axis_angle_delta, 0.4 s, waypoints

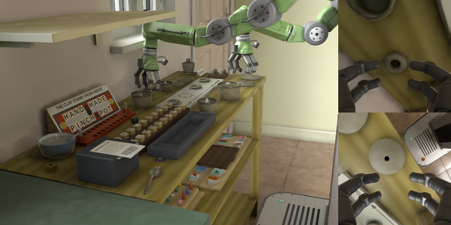R 351 -116 61, 0 0 -100, -82 57 0, 48, tips 19 -32 131, 18 32 131, -18 32 131, -18 -32 131. L 693 161 30, 11 9 -99, -81 58 -4, 48, tips 18 32 131, 18 -32 130, -18 -32 131, -18 32 131. Base. Camera -65 1593 453, 40 -86 -31, -91 -41 -3

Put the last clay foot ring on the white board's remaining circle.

right position: 0.0 0.0 0.0; gripper: 4.9; thumb: 0.0 0.0 0.0; index: 0.0 0.1 0.0; middle: 0.0 0.1 0.0; ring: 0.0 0.0 -0.1
left position: 0.0 0.0 -2.8; gripper: 4.8; thumb: 0.0 0.1 0.0; index: 0.0 0.0 0.0; middle: 0.0 0.0 0.0; ring: 0.0 0.0 0.0
base: 0.0 0.0 0.0
